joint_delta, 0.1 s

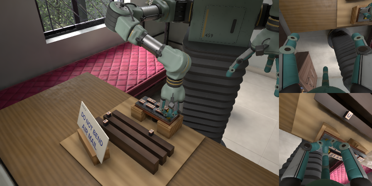R joints 98 32 -116 111 -115 80 -10, 448 -143 115, 1 0 -100, -41 -91 0, 0, tips 0 -7 146, 6 5 145, -7 4 145. L joints 115 29 -97 101 -103 111 -54, 460 111 345, 0 0 -100, 0 -100 0, 142, tips 0 82 147, 71 -41 147, -71 -41 147. Torso joints 404. Base. Camera 1075 -82 659, -78 -24 -58, -30 95 0

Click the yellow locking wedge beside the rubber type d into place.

R489499497494498492499500t500503499i495498499m504499499 L500499499495500501496500 T499 B500500500
